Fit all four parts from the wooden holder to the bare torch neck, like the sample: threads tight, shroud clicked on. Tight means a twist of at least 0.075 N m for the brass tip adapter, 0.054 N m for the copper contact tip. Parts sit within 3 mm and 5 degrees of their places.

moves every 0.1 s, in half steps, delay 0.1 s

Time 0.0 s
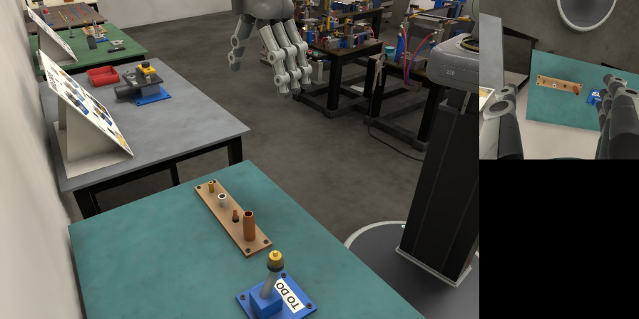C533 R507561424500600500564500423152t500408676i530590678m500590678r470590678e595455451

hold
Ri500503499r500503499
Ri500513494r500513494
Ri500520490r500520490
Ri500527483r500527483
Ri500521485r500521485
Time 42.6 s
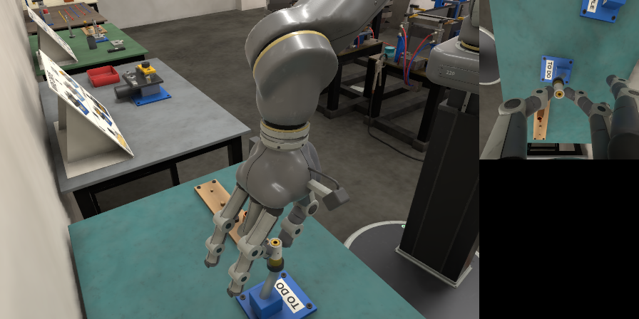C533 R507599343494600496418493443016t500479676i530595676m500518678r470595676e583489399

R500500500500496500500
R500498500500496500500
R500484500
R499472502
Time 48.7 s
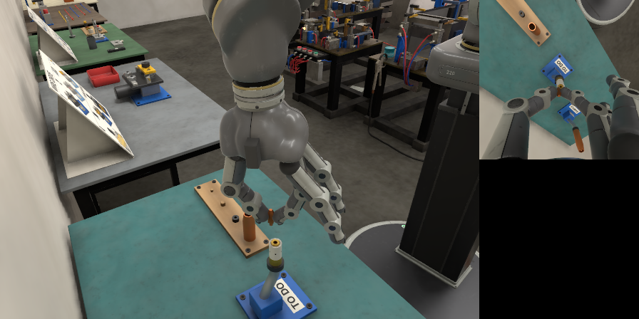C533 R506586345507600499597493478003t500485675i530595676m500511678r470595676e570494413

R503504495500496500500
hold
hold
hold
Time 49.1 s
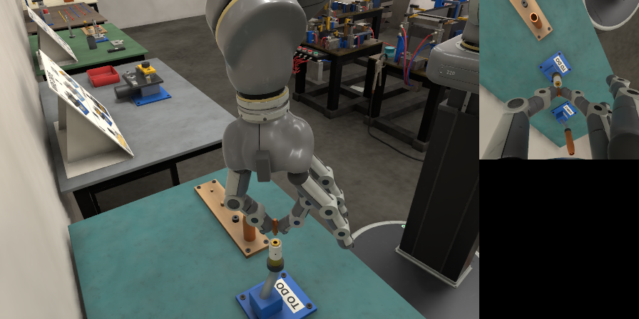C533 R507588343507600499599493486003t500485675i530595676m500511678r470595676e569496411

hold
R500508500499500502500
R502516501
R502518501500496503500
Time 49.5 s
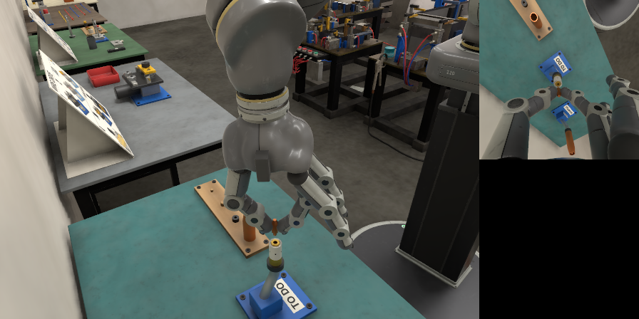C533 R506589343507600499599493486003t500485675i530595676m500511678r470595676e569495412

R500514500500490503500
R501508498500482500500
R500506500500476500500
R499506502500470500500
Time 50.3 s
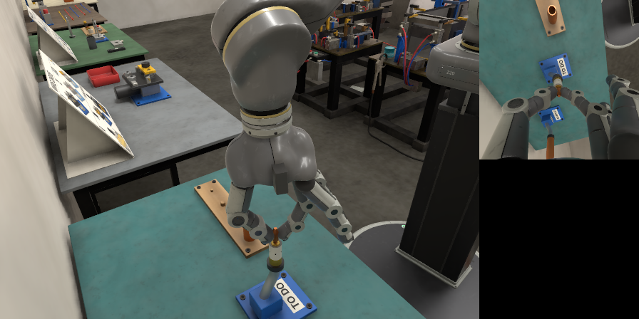C533 R507593343506600501598494518003t500485675i530595676m500511678r470595676e568497411

R500502500500506500500
R500500500500508500500
hold
hold
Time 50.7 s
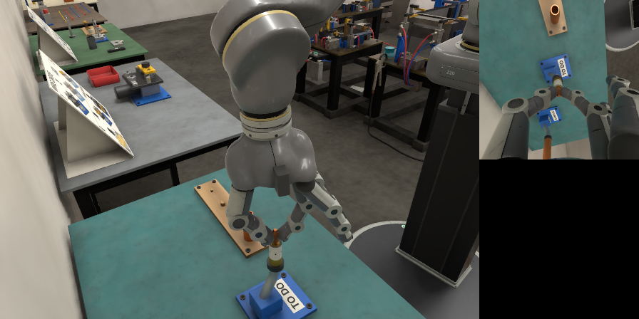C533 R507593343506600501598494519003t500485675i530595676m500512678r470595676e568498411

R500500500
R500502500500504500500
R500502500500528500500
R500502500499556502500
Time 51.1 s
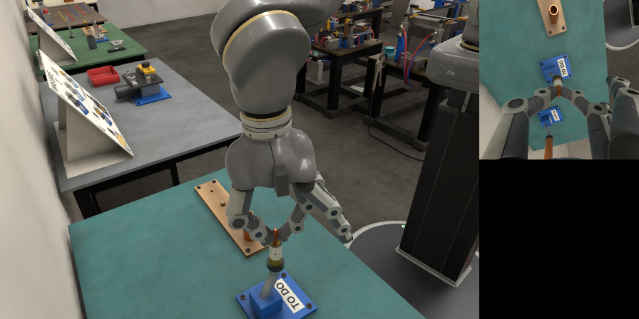C533 R507593343506600501599494514003t500485675i530595676m500512678r470595676e568498411

R501502498500576503500
R501502498500588503500
R501502498500594503500
R500502500502596501500
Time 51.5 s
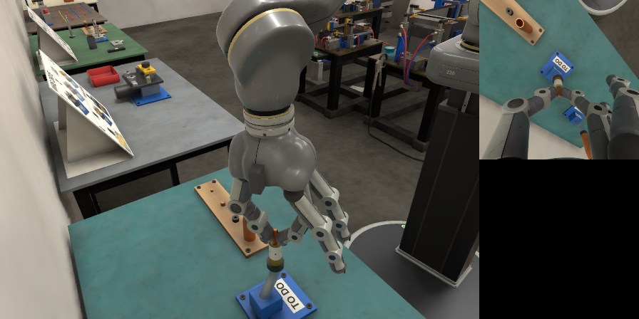C533 R507593343504600498589496455003t500485675i530595676m500511678r470595676e570494411

R500502500502596501500
R501502498503598502500
R501502498503600502500
R501502498503602500500
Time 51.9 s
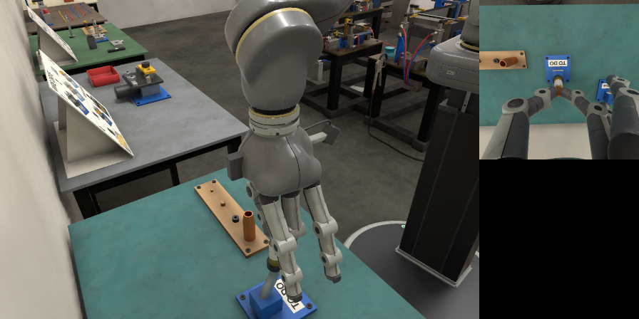C533 R507594343501600498534498406003t500485675i530595676m500511678r470595676e574491408

R500500500503602500500
R500502500503604500500
R500500500502604501500
R500500500500604500500
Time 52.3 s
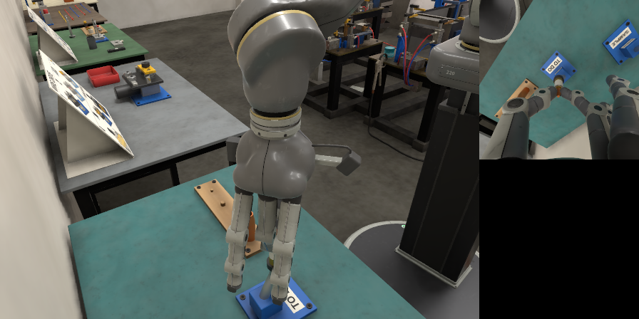C533 R507594343500600500456500410003t500485675i530595677m500511678r470595676e578491403

R500502500500604500500
R500502500500604500500
R500500500500604500500
R500500500500604500500
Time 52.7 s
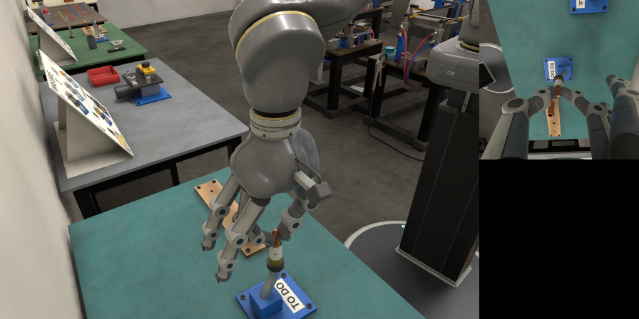C533 R506594343500600500405500470003t500485675i530595677m500511678r470595676e581492399

R500500500500604500500
R500500500500604500500
R500500500500602500500
R502500501500602500500
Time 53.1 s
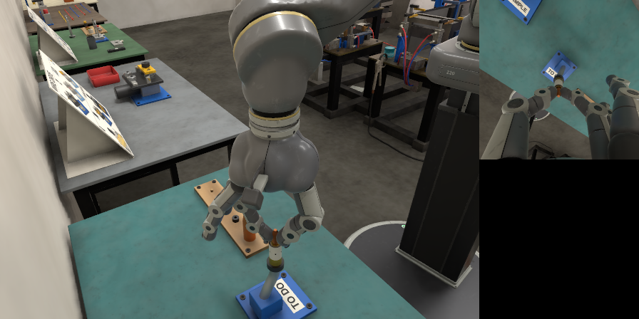C533 R506594343500600500412500548003t500485675i530595677m500511678r470595676e585493394

R502500501500604500500
R501500498500606500500
R501500498499608502500
R500500500499608502500
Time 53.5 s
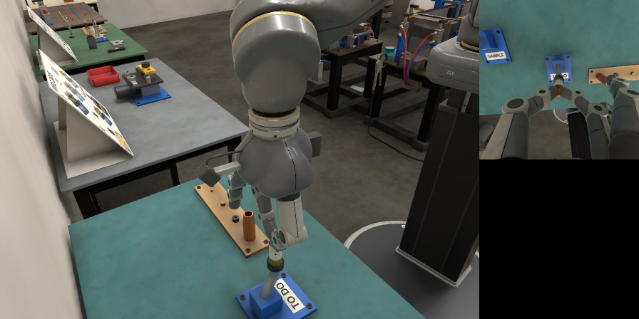C533 R506594343500600500475500597003t500485675i530595677m500511678r470595676e588495390

R500500500500608500500
R501500498500610500500
R501500498500610500500t500509496m500487495
R500500500500608500500
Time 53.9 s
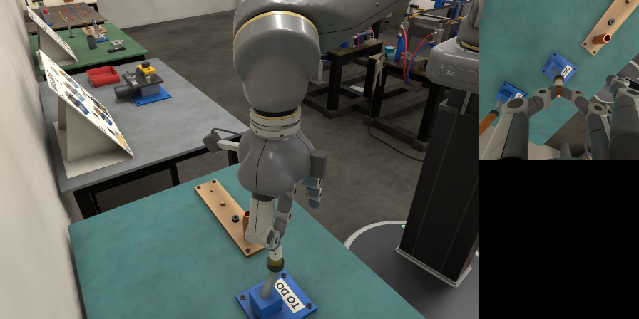C533 R507594343500600500556500583003t500485675i530595677m500511678r470595676e592498385

R501500498502608501500
R501500498502600501500
R500500500500582500500
R500500500500554500500
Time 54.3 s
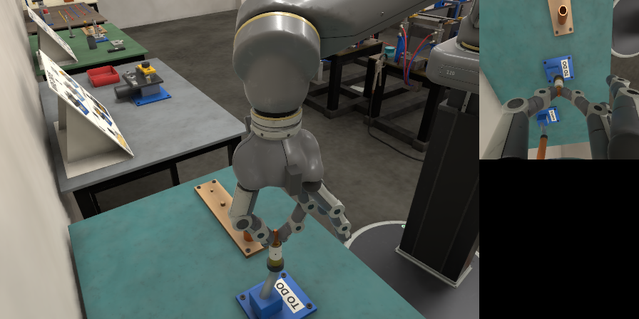C533 R507594343500600500598500519004t500485675i530595677m500512678r470595676e596502381

R500500500500522500500
hold
hold
Rt500505498m500493497
R500500500500496500500t500499500m500499500
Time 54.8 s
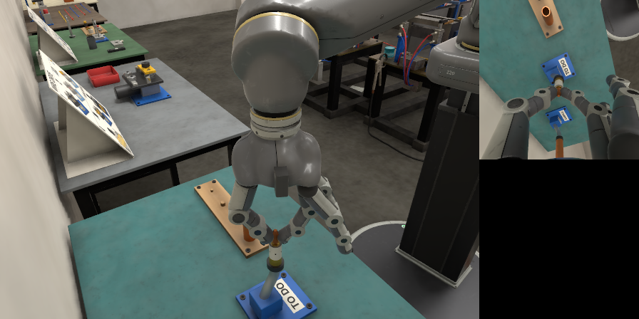C533 R507594343500600500600500503003t500485675i530595677m500512678r470595676e596504379

R500500500500494500500t500498500m500501500
R500500500500492500500t500497500m500503500
R500500500500486500500t500497500m500504500
R500500500500476500500t500496500i500509496m500506500r500508496
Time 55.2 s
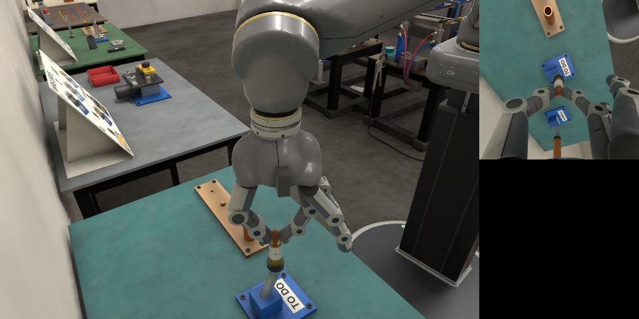C533 R507594343500600500600500507008t500482675i530595677m500513678r470595676e596504380

R500498500500458500500i500517491r500517491
R500498500500438500500i500521487r500522486
R500498500500416500500i500518487r500518487
R499496502500398500500i500512491r500511491
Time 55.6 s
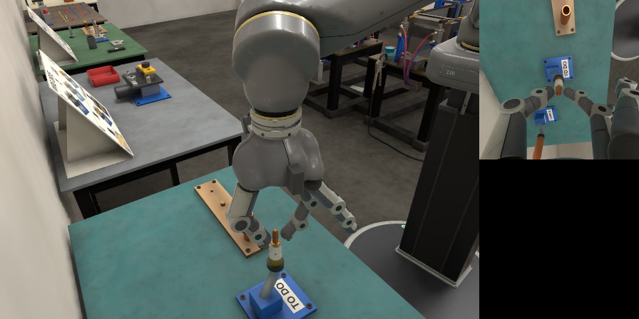C533 R507593343500600500592500538017t500479675i530610668m500519678r470611668e595502381

R499496502500392500500i500508493r500508494
R500498500500392500500
R498498499500392500500i500502498r500503498
R500498500498390499500t500500501i500505496
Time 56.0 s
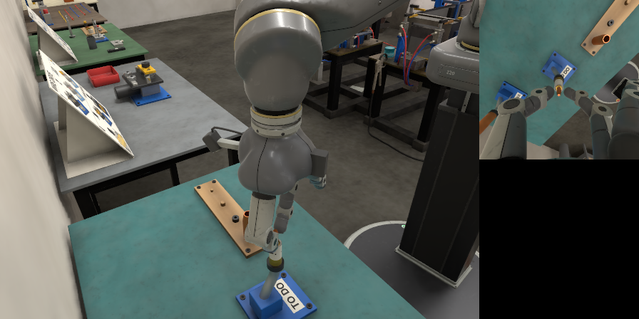C533 R507593343500600500536500593017t500479675i530621661m500519678r470624658e592497386

R500498500498390499500i500505496
R500500500500392500500
R500500500500394500500r500501499
R500500500501396498500i500501499
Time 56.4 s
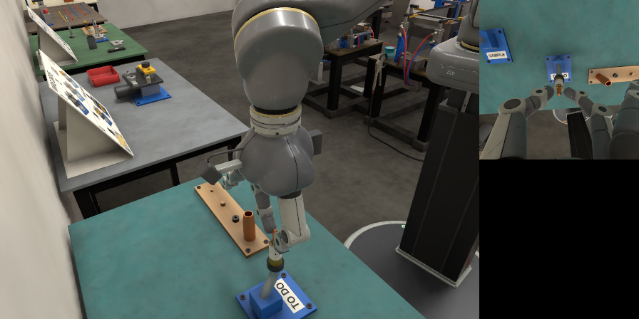C533 R507593343500600500454500589018t500478676i530624658m500519678r470624658e588494391

R500500500501396498500
R500498500500396500500r500502498
R502498501500396500500
R502500501500398500500
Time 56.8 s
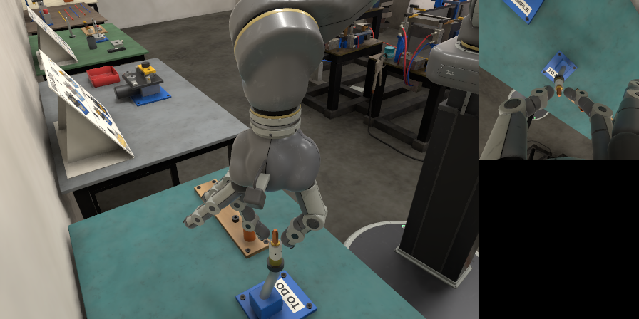C533 R507593343500600500404500527018t500478676i530623658m500519678r470623659e584492396

R499502502500398500500
R500500500501396498500
R500498500501396498500
R500500500500396500500
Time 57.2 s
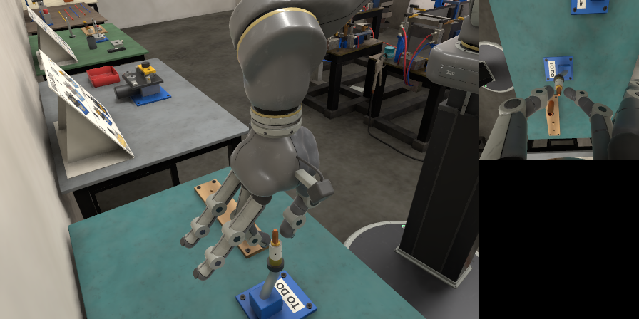C533 R507593343500600500414500450018t500478676i530623658m500519678r470623659e581491400

R500500500500396500500
R500500500501398498500
R499500502501398498500
R500500500500396500500
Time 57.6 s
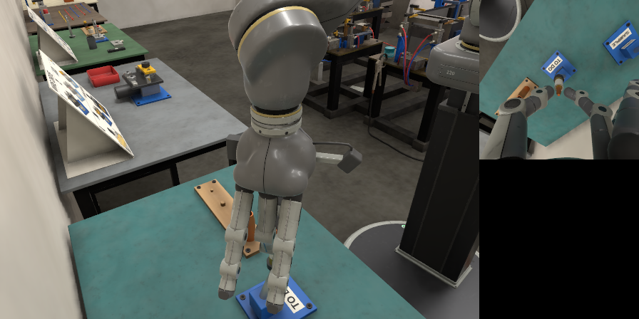C533 R507593343500600500476500403018t500478676i530623658m500519678r470623659e577491404

R502500501500396500500
R502500501500396500500
R500500500500396500500
R498500499501398498500
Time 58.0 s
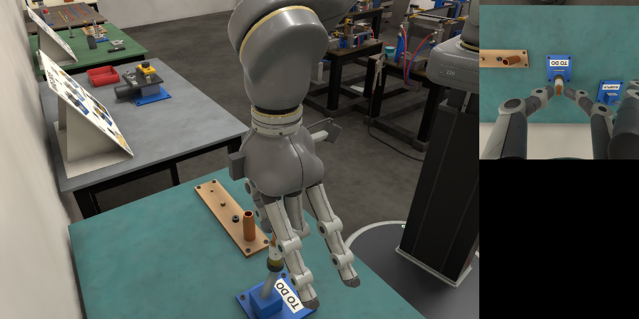C533 R507593343500600500554500416018t500478676i530623658m500519678r470623659e574491408

R500500500501400498500
R500500500500400500500
R500500500500410500500
R500500500500424500500
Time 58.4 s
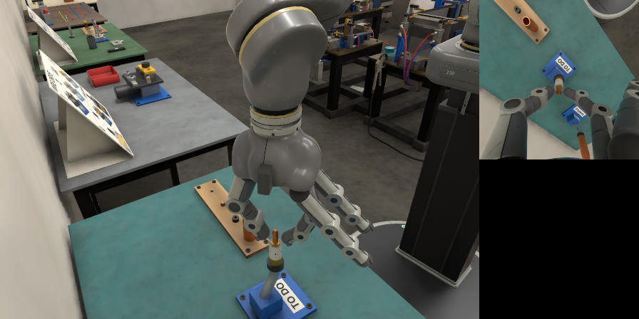C533 R507593343500600500598500479018t500478676i530623658m500519678r470623659e571493411

R500500500500452500500
R500500500500482500500
hold
hold
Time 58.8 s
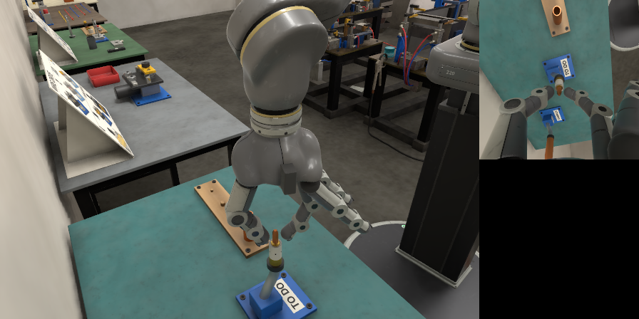C533 R507593343500600500598500518018t500478676i530623658m500519678r470623659e570493413

hold
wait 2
R500502500
hold
hold
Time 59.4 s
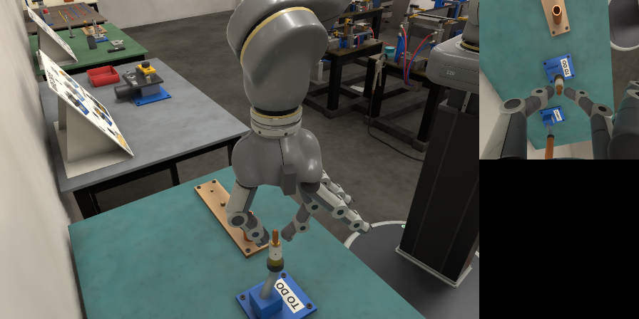C533 R507593343500600500599500517018t500478676i530623658m500519678r470623659e570493413

hold
R502498501500502500500t500506500m500495500r500502498
R502498501500504500500
R500500500500504500500t500506500m500495500
R500500500500504500500t500506500m500495500
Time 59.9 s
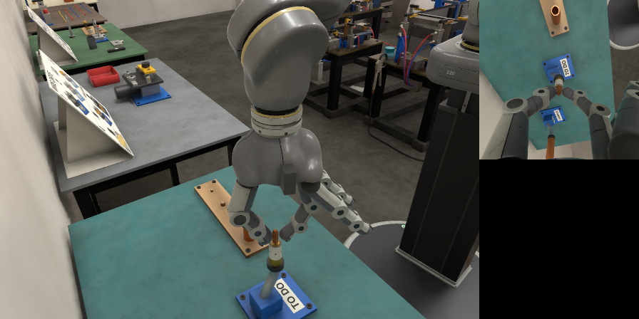C533 R507593343500600500599500515009t500483676i530623658m500515678r470622659e570493413

R500500500500508500500t500501500m500495500
R500500500500516500500t500503499m500497499
R500500500500536500500t500507497i500499501m500491496r500500499
R500500500500558500500t500512495i500495504m500485493r500496503
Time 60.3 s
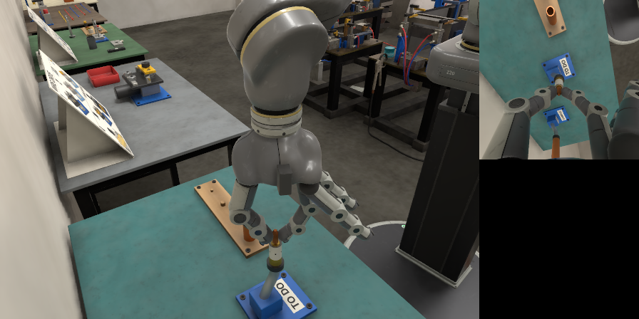C533 R507593343500600500600500504005t500484677i530623658m500513679r470622660e570493412

R500500500500580500500t500513494i500491507m500483492r500493505
R500500500500596500500i500492507m500483492r500494505
R500498500500600500500i500492506r500496503
R500498500499602502500t500512495i500492505
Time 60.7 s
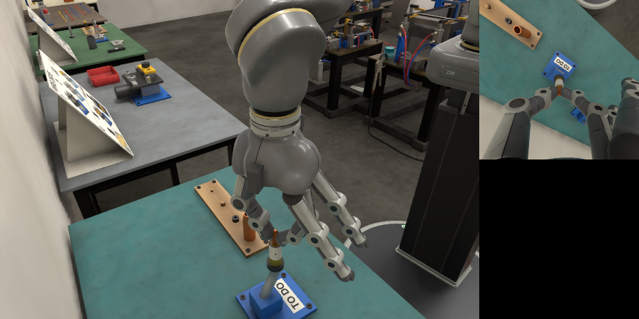C533 R507593343500600500582500443003t500486676i530614665m500512678r470611669e572493410

R502498501499602502500i500492505r500498501
R502498501500602500500i500492505r500498501
R500498500500602500500i500492505r500498501
R500498500500604500500r500496502
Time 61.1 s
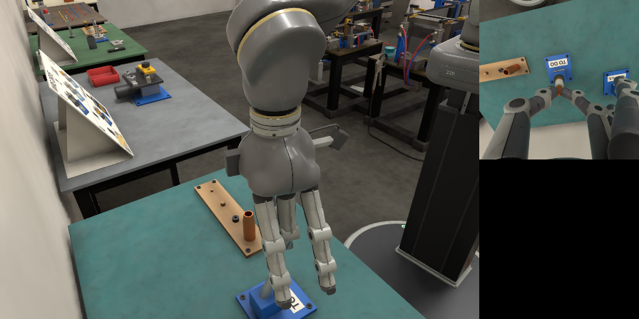C533 R507593343500600500517500402003t500486676i530605672m500512678r470608670e575492406

R500498500500604500500r500495503
R501498498500602500500r500495503
R501498498500602500500m500483492r500495502
R500498500500602500500
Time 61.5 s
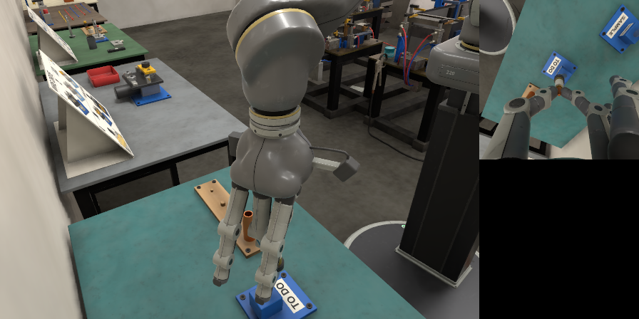C533 R507593343500600500442500419003t500486676i530600675m500512678r470603673e578492403

R500498500500602500500r500497501
R500498500500602500500r500495502
R500498500500602500500
R500498500499606502500
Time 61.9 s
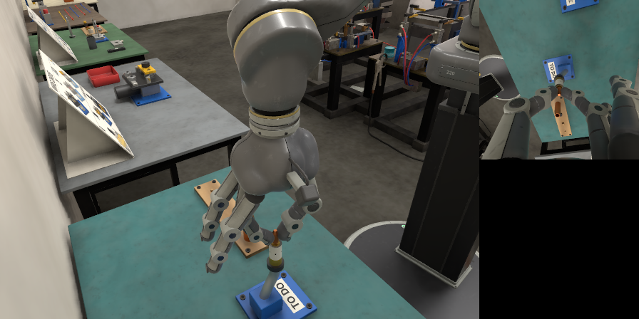C533 R507593343501600500401501485003t500486676i530600675m500512678r470597675e582492399

R500498500500608503500
R500498500500608500500
R500498500500608500500
R500498500500608500500
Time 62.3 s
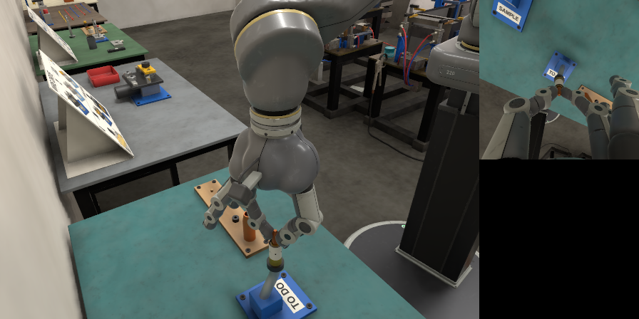C533 R507593343500600500422500563003t500486676i530600675m500512678r470595676e585493394

R500498500500608500500
R500498500500606500500
R500498500500606500500
R500498500500608500500
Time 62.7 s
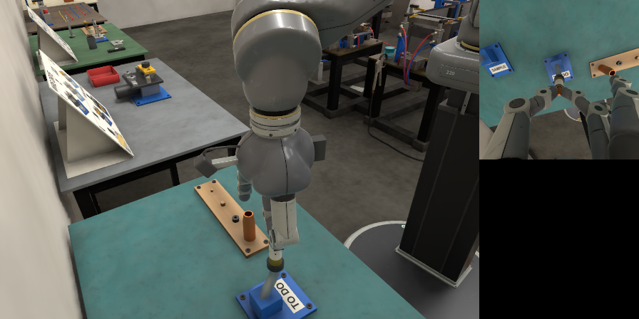C533 R507593343500600500494500600003t500486676i530600675m500512678r470595676e589495389

R500498500502608501500
R500498500502608501500
R500498500500608500500
R500498500499608502500
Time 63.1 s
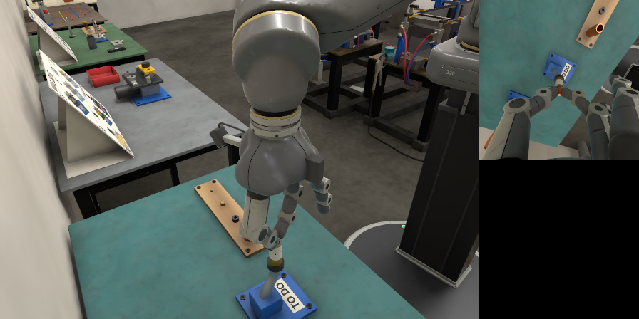C533 R507593343500600500571500571003t500486676i530600675m500512678r470595676e593499384

R500498500500600500500
R502498501500582500500
R500498500500560500500e517522480
R502498501502528501500
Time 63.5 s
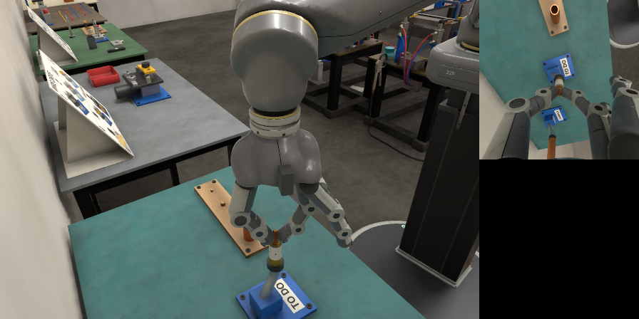C533 R507593343500600500600500509003t500486676i530600675m500512678r470595676e596503380

R500498500502506501500
hold
hold
hold
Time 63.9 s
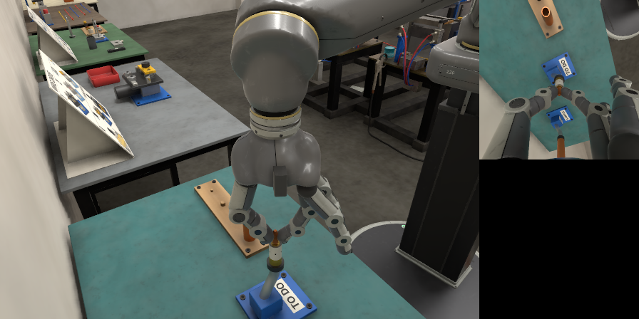C533 R507593343500600500600500501003t500486676i530600675m500512678r470595676e597505378

hold
hold
R502496501
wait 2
R502496501500498500500t500507497m500489495
R500496500500496500500t500501499m500498499
R500496500500494500500t500499500m500501500
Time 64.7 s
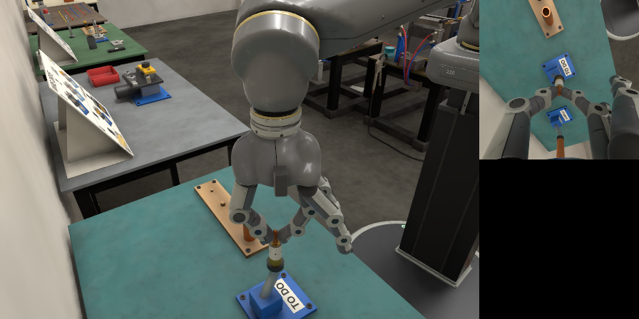C533 R507593343500600500600500502003t500486676i530600675m500512678r470595676e597505378

R502498501500492500500t500498500m500502500
R502498501500488500500t500497500m500503500
R500500500500478500500t500494500i500504497m500505500r500505497
R500500500500458500500t500494499i500514491r500516492
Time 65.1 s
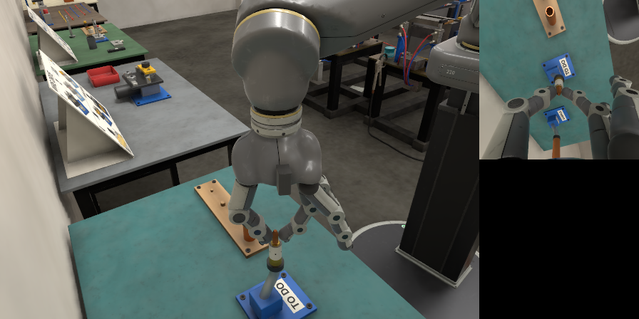C533 R507593343500600500600500509009t500483676i530600675m500515678r470595676e597504379

R499500502500438500500t500496500i500519487r500517490
R499500502500416500500t500499500i500516489r500516490
R499500502500398500500i500511491r500514489
R500500500500392500500i500507494r500511492
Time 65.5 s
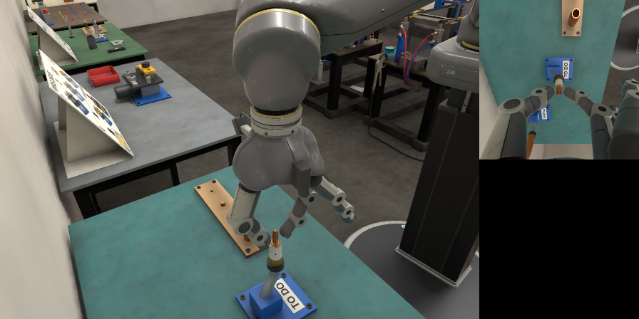C533 R507593343500600500585500553018t500478676i530617663m500519678r470612666e595501381

R500498500500392500500r500507494
R502498501500392500500r500503497
R502498501501392498500
R500500500501392498500
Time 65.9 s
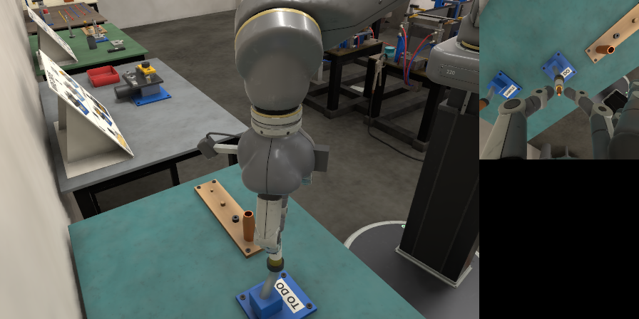C533 R507593343499600500517500599018t500478676i530624658m500519678r470621660e592496386

R500500500498392499500r500503497
R500500500498392499500r500503497
R500498500500392500500r500506495
R500500500500392500500
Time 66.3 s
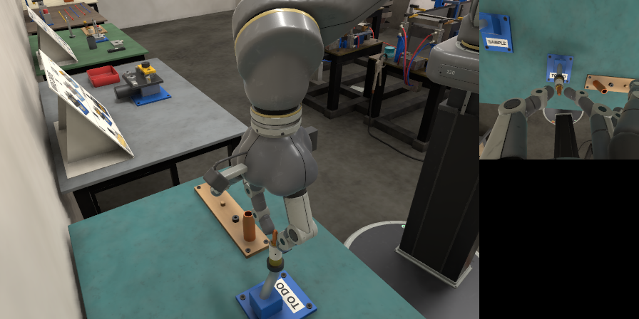C533 R507593343500600500438500579018t500478676i530624657m500519678r470618663e588494391

R500500500500396500500r500507493
R499498502501398498500r500503497
R502498501501398498500r500502498
R500500500500396500500
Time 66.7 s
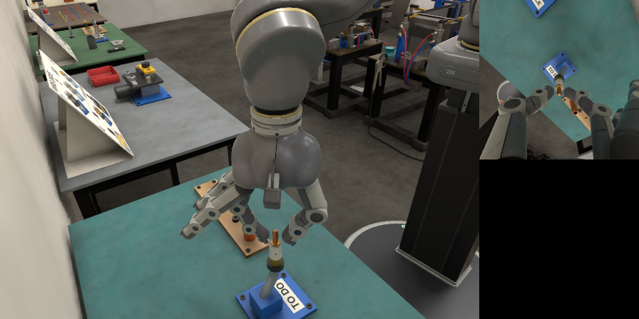C533 R507593343500600500400500508018t500478676i530624657m500519678r470622659e584492396

R500500500500396500500r500504496
R500500500500396500500
R500500500500396500500
R500500500501398498500r500503497
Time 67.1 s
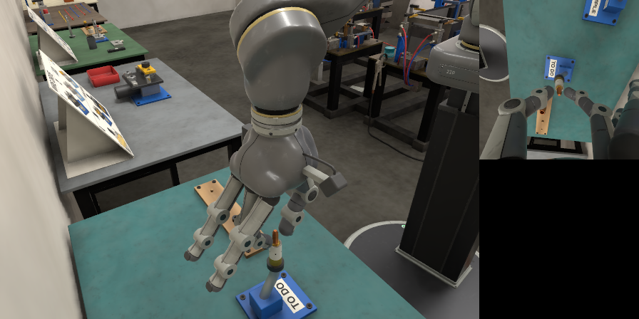C533 R507593343500600500425500434018t500478676i530624657m500519678r470622659e581491400

R499500502501398498500r500503497
R500500500500396500500
R502500501500398500500
R500500500500398500500r500503497
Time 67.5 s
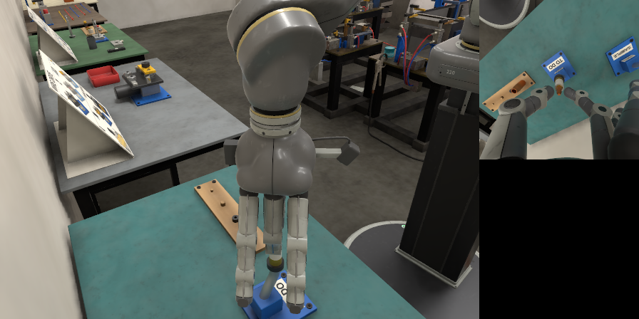C533 R507593343500600500496500400018t500478676i530624657m500519678r470621660e577491404

R500500500500396500500
R500500500500396500500
R500500500501398498500r500503497
R500500500501398498500
